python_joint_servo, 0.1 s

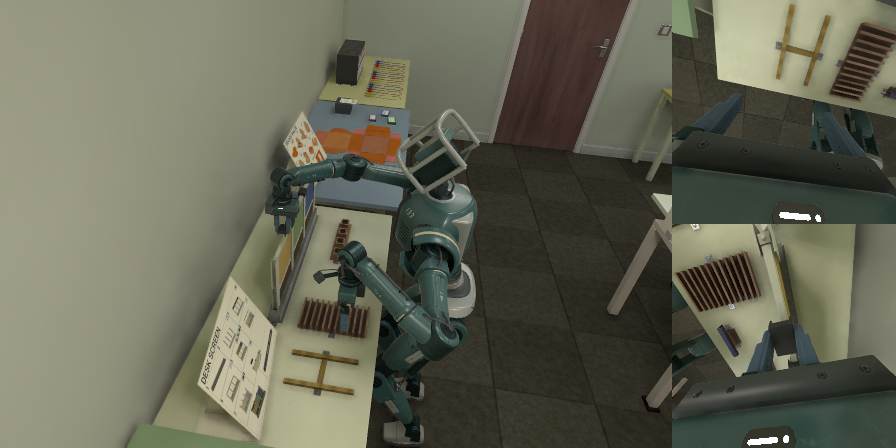R joints 103 -9 -91 40 -80 98 -41, 553 53 332, 0 0 -100, 100 0 0, 28. L joints 107 98 -77 125 106 -115 30, 269 420 353, 0 0 -100, 0 -100 0, 110. Torso joints 376. Base. Camera 192 1373 1342, 11 -81 -58, -98 -17 5
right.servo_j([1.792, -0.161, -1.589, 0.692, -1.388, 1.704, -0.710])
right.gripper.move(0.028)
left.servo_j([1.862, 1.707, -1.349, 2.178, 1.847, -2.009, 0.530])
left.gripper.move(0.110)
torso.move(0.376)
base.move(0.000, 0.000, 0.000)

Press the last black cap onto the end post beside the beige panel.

right.servo_j([1.782, -0.160, -1.593, 0.698, -1.393, 1.692, -0.707])
right.gripper.move(0.000)
